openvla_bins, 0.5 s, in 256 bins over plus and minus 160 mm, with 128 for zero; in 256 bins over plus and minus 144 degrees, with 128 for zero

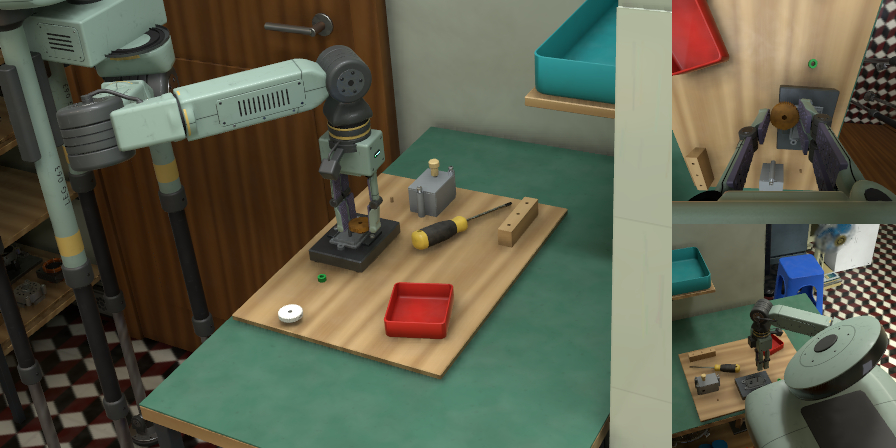R 38 -10 1750, 11 84 53, -88 -16 45, 36. Base. Camera 1008, -11 -85 -52

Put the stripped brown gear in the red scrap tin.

165 165 59 127 121 124 64 128 128 128
